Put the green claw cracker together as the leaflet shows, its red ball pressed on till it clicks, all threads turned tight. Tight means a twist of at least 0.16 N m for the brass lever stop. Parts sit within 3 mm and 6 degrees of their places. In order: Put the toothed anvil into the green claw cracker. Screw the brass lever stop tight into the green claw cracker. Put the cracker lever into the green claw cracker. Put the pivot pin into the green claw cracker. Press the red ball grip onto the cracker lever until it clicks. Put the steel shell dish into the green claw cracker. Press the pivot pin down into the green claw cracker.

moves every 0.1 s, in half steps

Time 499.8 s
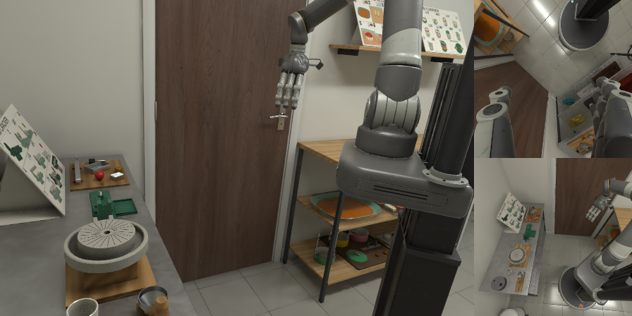C519 R556545574500600500466500406152t500408676i530590678m500590678r470590678e606440496

hold
B503500499
B511500495
B521500490
B531500485
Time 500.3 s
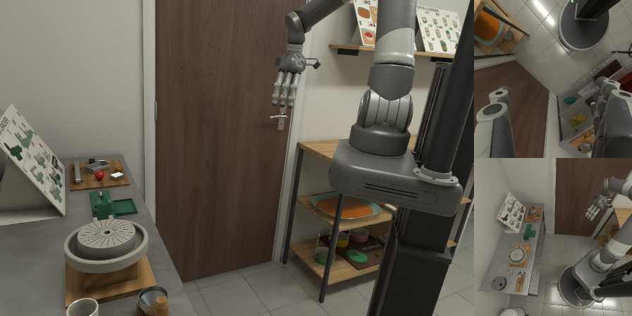C519 R553545578500600500464500407152t500408676i530590678m500590678r470590678e602440498

B540499480
B549499476
B556499475
B561498472
B564498469
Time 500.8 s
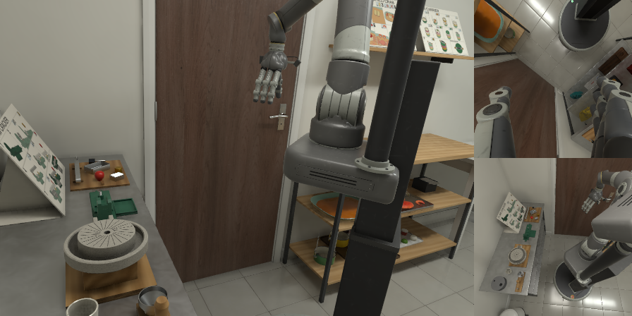C519 R539545593500600500456500410152t500408676i530590678m500590678r470590678e580440510

B566498470
R501500502 B567498470
B565498470
B561498472
B557499474
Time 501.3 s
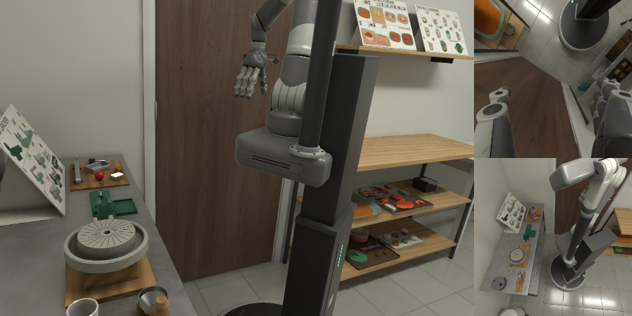C519 R521545618500600500445500417152t500408676i530590678m500590678r470590678e553440529

B551499477
B542499480
B533499484
R502498496 B523500490
B513500495
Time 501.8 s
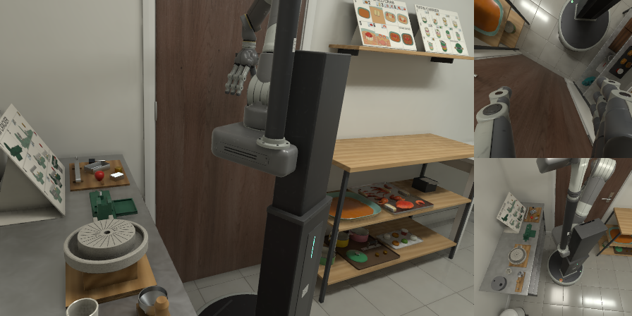C519 R512545630500600500440500420152t500408676i530590678m500590678r470590678e538440541

hold
hold
R504500499
hold
hold
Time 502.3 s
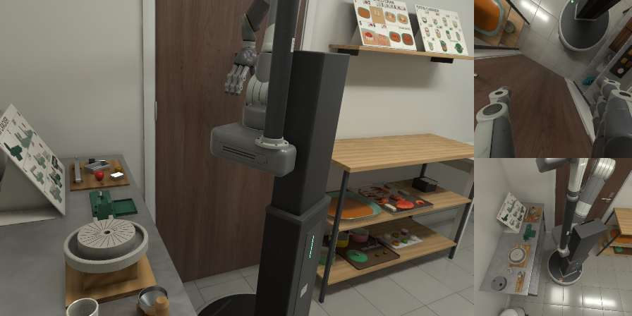C519 R513545630500600500440500420152t500408676i530590678m500590678r470590678e537440541

hold
hold
Ri500505498r500505498
Ri500516492r500516492
Ri500522488r500522488
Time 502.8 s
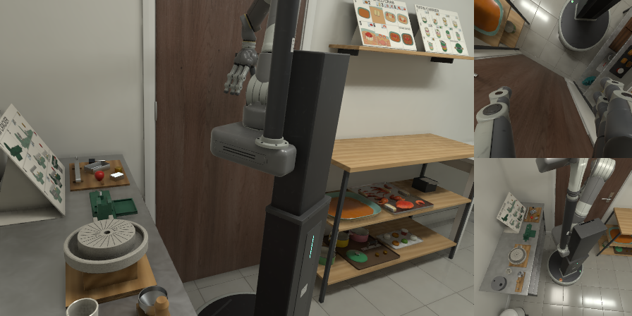C519 R513545630500600500440500420152t500408676i530600674m500590678r470600674e538440541

Ri500523486r500523486
Ri500516489r500516489
Ri500513490r500513490
hold
hold
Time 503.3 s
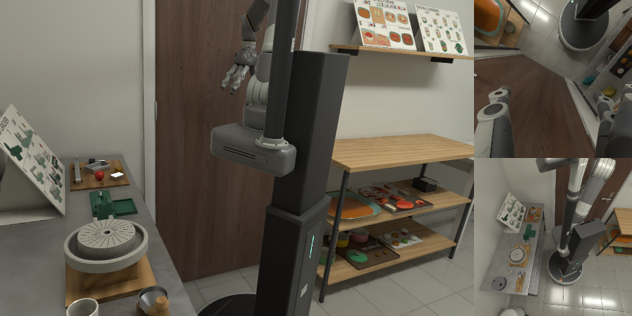C519 R513545630500600500440500420152t500407676i530623658m500590678r470623658e538440541

R483508487500512500500t500503500i500502498m500497500r500502498
R466520473500526500500t500512500m500489500
R446530460500540500500m500489500
R433534450500550500500t500510499m500490499
R427540444500554500500t500508499m500490499
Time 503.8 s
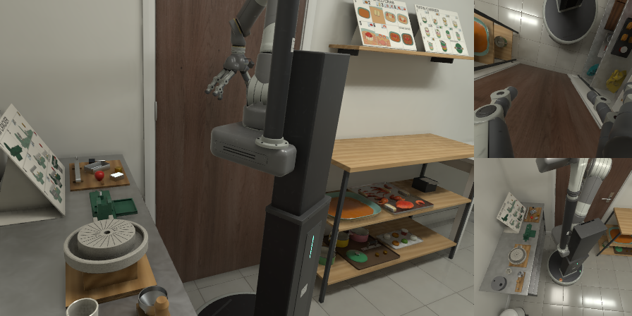C519 R500552621500600500417500445133t500420676i530624657m500576678r470624657e533439539

R425542441500556500500t500507500m500489500
R425542441500558500500t500507500m500488500
R423542442501558502500t500507500m500488500
R423542442500558503500t500507500m500488500
R424540444500556503500t500508500m500488500
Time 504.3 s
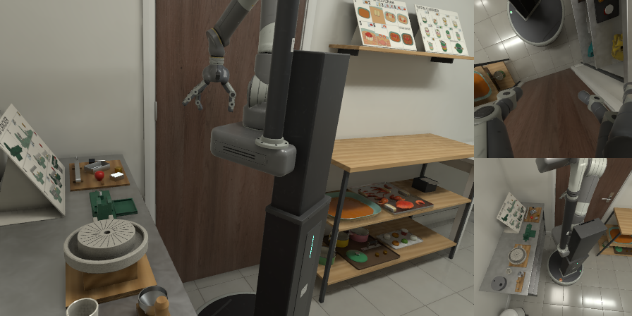C519 R479564605501600500400501498104t500430676i530624657m500558678r470624657e527439539

R425540445500556500500t500508500m500488500
R427540444500556500500t500509500m500489500
R427540444500554503500t500509500m500495500e479510525
R427540444500554503500t500510499m500496500e476510528
R427540444501556502500t500510500e463512527
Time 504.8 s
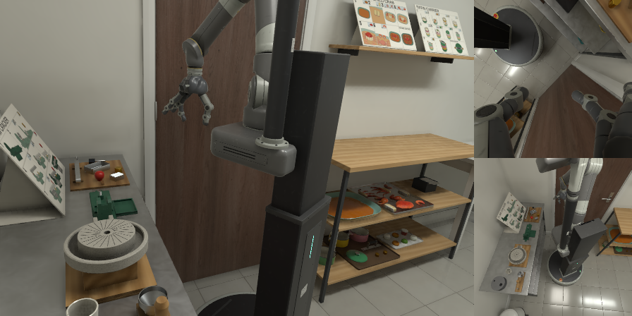C519 R458575590501600500413501549081t500443676i530624657m500547678r470624657e520441545

R424542444501558502500t500510500
R423542442501558502500t500499500m500497500
R423540442501558502500t500506499i500497503m500486498r500497503
R423540442500558503500t500504500i500501500m500501500r500501500
R425542441500556503500t500509499i500497502m500492499r500497502
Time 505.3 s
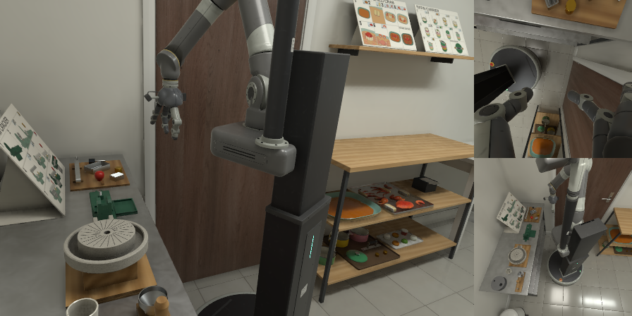C519 R437587574501600500452501588066t500450676i530625657m500540677r470625657e504447552

R425542441501556502500t500503500i500501499m500507501r500501499
R423542442501558502500t500501500i500502498r500502498
R423540442501558502500i500503497r500503497
R423542442501558502500i500505496r500505496e427534489
R423542442501558502500
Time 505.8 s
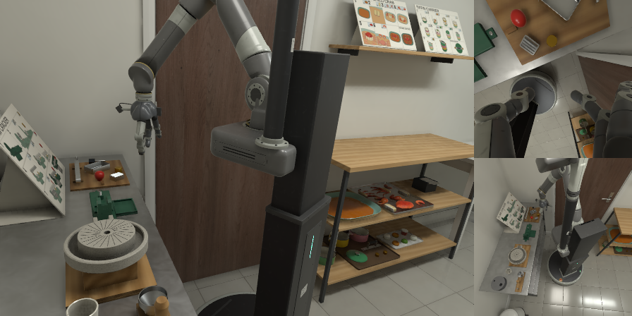C519 R416599558501600500506500600069t500453676i530622660m500545678r470622660e483455551

R426542443501558502500
R426540443501556502500i500503497r500503497
R428538446501552502500
R444530457500542503500
R462522471500530503500i500503497r500503497
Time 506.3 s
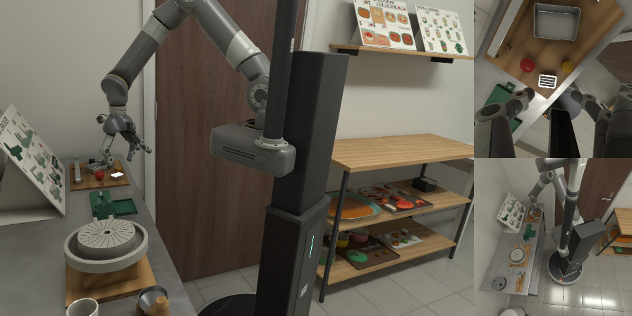C519 R397609544501600499551500586069t500453676i530622659m500545678r470622659e464466542

R479510485501518502500
R492504493
R498500497
hold
hold
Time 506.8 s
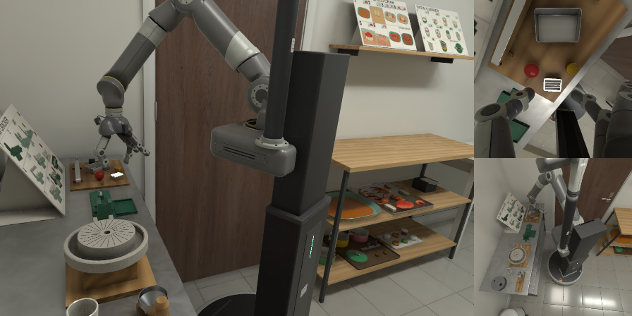C519 R395610543500600500555500584069t500453676i530622659m500545678r470622659e461467540

hold
hold
R500512500t500505500i500502498m500495500r500502498
R503526500
R503540500t500505500m500495500
R503546500t500505500i500503497m500495500r500503497
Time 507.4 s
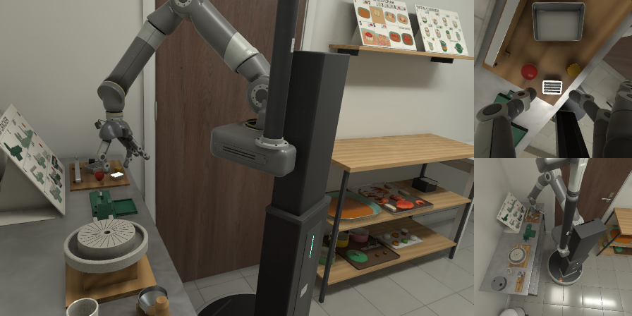C519 R396615543501600500555500584061t500457676i530621660m500541678r470621660e459470541

R502540499t500505500m500495500
R502530499t500505500m500495500e487518509
R500514500t500505500m500495500
R500504500t500505500m500495500
Rt500505500m500495500
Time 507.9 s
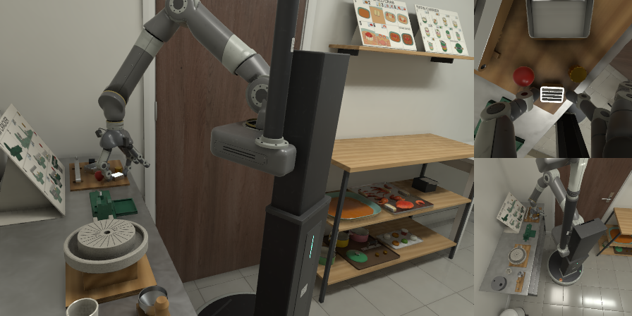C519 R396622543500600500555500584047t500463676i530621661m500534678r470621661e456474542

Rt500505500m500495500
Rt500505500m500495500
Rt500499500m500495500
Rt500504499i500503497m500494498r500503497
Rt500509498i500499500m500487496r500499500
R500496500t500513496i500496504m500482494r500496503
R502478499i500494505r500494505
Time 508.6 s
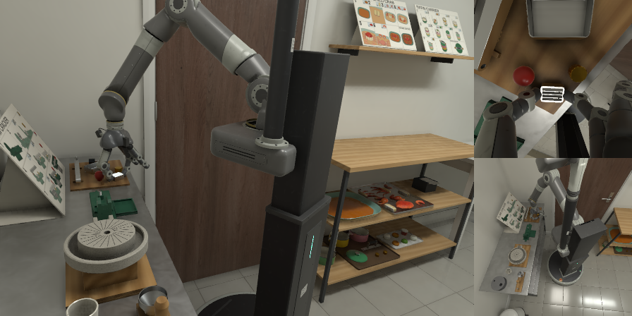C519 R396622543500600500555500584039t500466676i530617664m500529678r470616665e456474542

R504460492500502500500t500513496i500494504m500482494r500495504
R521452465499510498500t500512497i500494504r500496502
R539454432499516496500i500495504r500497502
R552470408501522492500i500493504r500498501
R555488395500526490500r500494503
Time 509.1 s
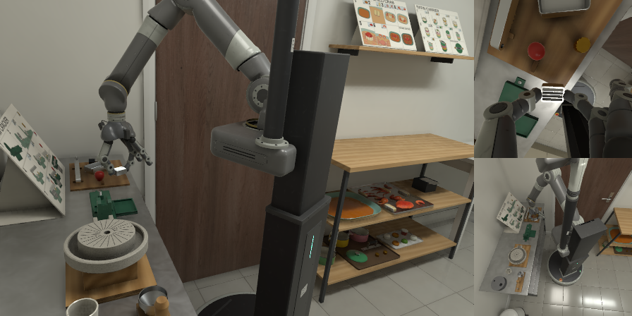C519 R404611530503600500564498577038t500467675i530608670m500529678r470609669e462464533

R545498388499528491500
R532500385499530491500i500495503r500494503e494496445
R510500381497530490500i500494503r500494503
R492500380497530490500r500494503
R479504387497528490500
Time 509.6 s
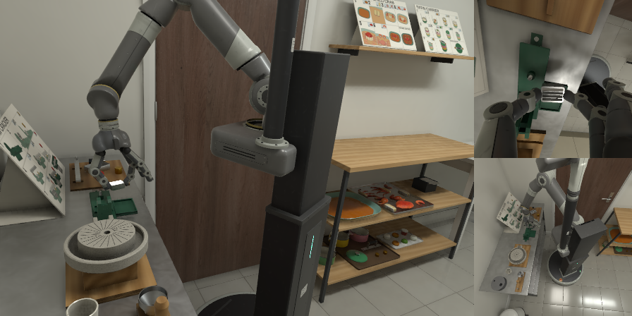C519 R410611501510599497581493558038t500467675i530600674m500529678r470600674e459464516

R480510401497524492500i500497501r500495502
R484518435496516495500
R492522469496508498500i500497501
R497516490
R498506497
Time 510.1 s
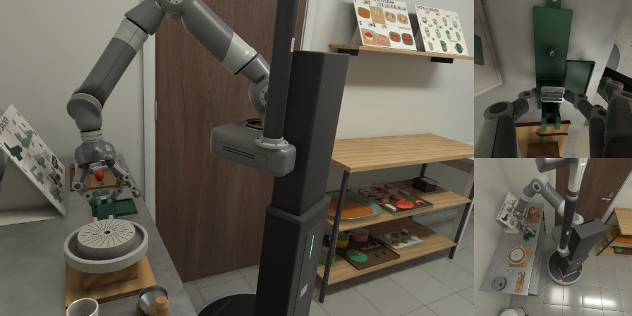C519 R406616482515599493589490544038t500467676i530595676m500529678r470595676e453470509

hold
R500498500
hold
hold
hold
R500506500503502500500
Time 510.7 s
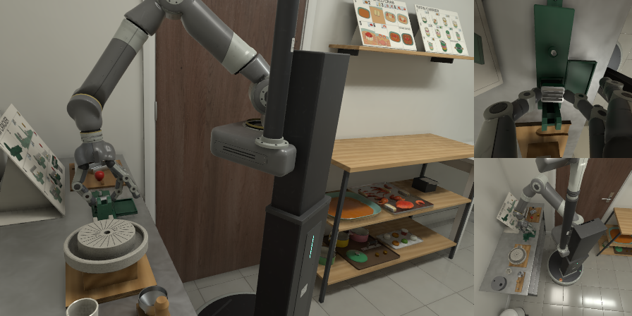C519 R406616481515599492589490544038t500467675i530594676m500529678r470595676e453471509

R500512500506502501500
R500512497
R497506500501500502500e500504483
R494502505
R492500503501500502500
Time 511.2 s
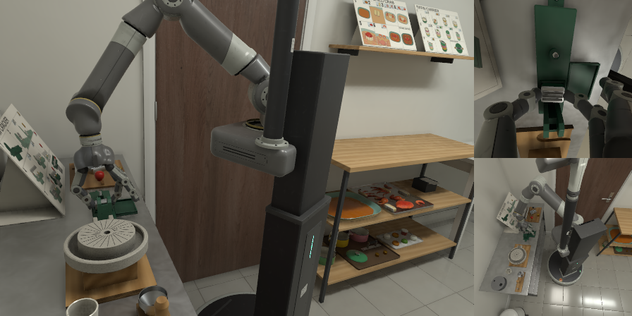C519 R405619481514599495590490543038t500467675i530594676m500529678r470595676e452472505

R497504502505500511500e510492473
R503508500509500519500e524482448
R509508499510500520500e527482446
R509508499509500516500e523488453
R504504499504500509500e515494467
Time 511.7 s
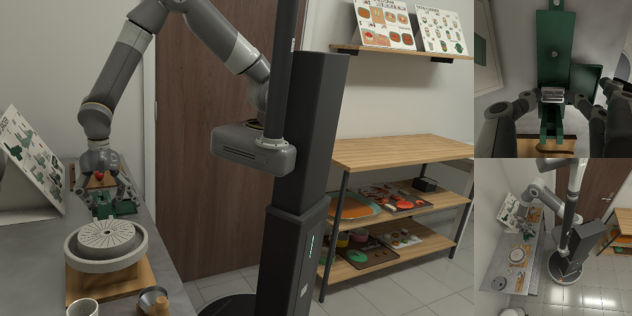C519 R406620481500600501590499543038t500468675i530594676m500529678r470595676e457469494

hold
R500500500501500502500
hold
hold
hold
hold
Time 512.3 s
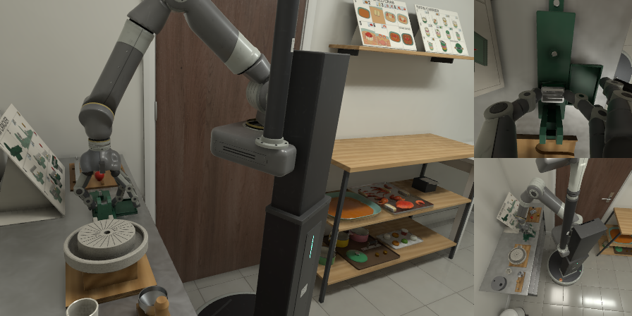C519 R406620481499600502590500543038t500468675i530594676m500529678r470595676e458468492

Rt500506499m500490498
Rt500499500m500499500e503500490
R500496500t500499500m500501500
R501492502t500498500m500503500e509494489
R501476504t500497500m500504500e518486487
